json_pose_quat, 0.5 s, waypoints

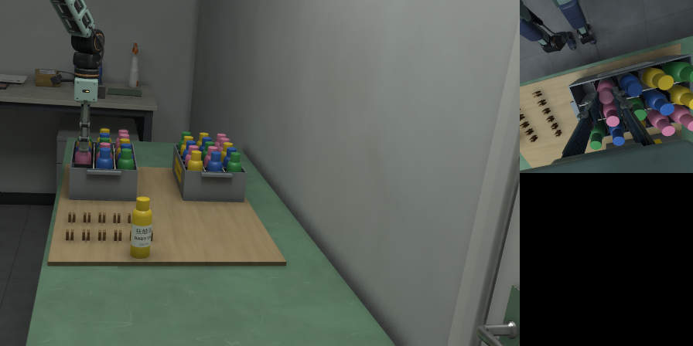R 370 212 151, 0 0 -100, -2 100 0, 28. Base. Camera 425 -1547 609, 24 93 -28, 97 -22 11
{"arm": {"position": [0.370, 0.212, 0.151], "rotation": [0.002, 0.012, -1.000, 0.001], "gripper": 0.028}, "base": [0.000, 0.000, 0.000]}

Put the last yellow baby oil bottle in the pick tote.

{"arm": {"rotation": [0.002, 0.008, -1.000, -0.005], "gripper": 0.038}}
